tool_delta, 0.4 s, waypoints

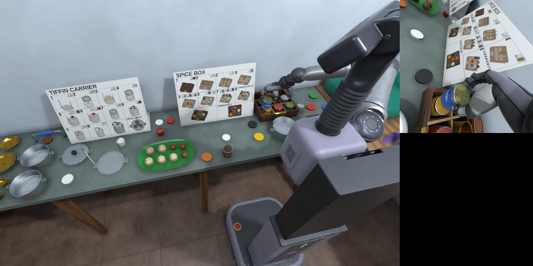R 342 782 846, 0 100 0, -88 0 47, 40, tips 13 12 104, 21 64 105, 5 64 105, -8 36 47. Base. Camera 916, -2 78 62, 100 2 0

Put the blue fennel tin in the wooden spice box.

R501500499500500501485t501515498i498493499m500493498r500500500 B501490500
